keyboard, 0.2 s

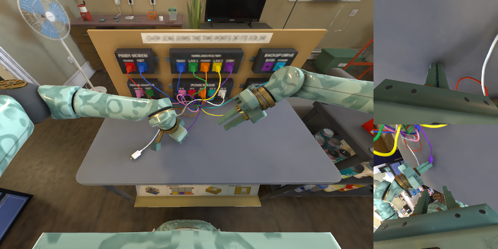R 129 346 280, -73 67 -16, 67 74 3, 34. L -32 462 299, 20 96 21, -73 0 68, 3. Base. Head 0 51. Camera 477, 0 78 63, 100 0 0

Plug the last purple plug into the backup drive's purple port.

L> d10 r19 s7 k1 q1 l2 x3
